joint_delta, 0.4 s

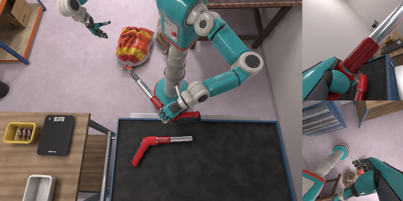R joints 119 36 -107 66 -48 112 -121, 324 -137 1134, -80 38 -45, 41 -19 -89, 63, tips 10 -8 81, 14 69 82, 3 70 82, -9 70 80, -19 69 67. L joints 39 84 -35 109 68 -24 31, 409 268 1069, 48 -25 -84, -86 5 -51, 0, tips 9 -27 78, 12 -34 79, 3 -34 79, -7 -30 75, -18 -44 71. Torso joints 405. Camera 516 388 1685, -18 -28 -94, -73 68 -6

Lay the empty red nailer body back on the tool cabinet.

R545516423475520514432500t500499500i500499501m500500500r500500500l500500500 L462595485418420502673500t504478488i501511495m500500500r500500500l500499500
